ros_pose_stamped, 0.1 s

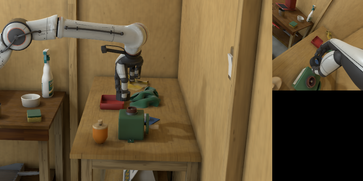R 689 102 159, -1 -1 -100, 3 100 -1, 49, tips 20 31 176, 33 100 178, 9 102 178, -15 61 79, -31 60 72. Camera 398 -1622 726, 19 93 -30, 98 -19 3
pose: {position: {x: 0.6888, y: 0.1022, z: 0.1588}, orientation: {x: -0.014, y: -1.000, z: 0.004, w: 0.005}}
gripper: {position: 0.0489}
thumb: {thumb_x: 0.0203, thumb_y: 0.0309, thumb_z: 0.1763}
index: {index_x: 0.0334, index_y: 0.1001, index_z: 0.1777}
middle: {middle_x: 0.0086, middle_y: 0.1020, middle_z: 0.1778}
ring: {ring_x: -0.0146, ring_y: 0.0610, ring_z: 0.0791}
little: {little_x: -0.0313, little_y: 0.0596, little_z: 0.0720}

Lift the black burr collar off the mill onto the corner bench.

pose: {position: {x: 0.6791, y: 0.1307, z: 0.1398}, orientation: {x: -0.110, y: -0.994, z: 0.001, w: -0.003}}
gripper: {position: 0.0345}
thumb: {thumb_x: 0.0227, thumb_y: 0.0618, thumb_z: 0.1682}
index: {index_x: 0.0318, index_y: 0.0865, index_z: 0.1746}
middle: {middle_x: 0.0080, middle_y: 0.0870, middle_z: 0.1734}
ring: {ring_x: -0.0149, ring_y: 0.0614, ring_z: 0.0787}
little: {little_x: -0.0306, little_y: 0.0595, little_z: 0.0719}
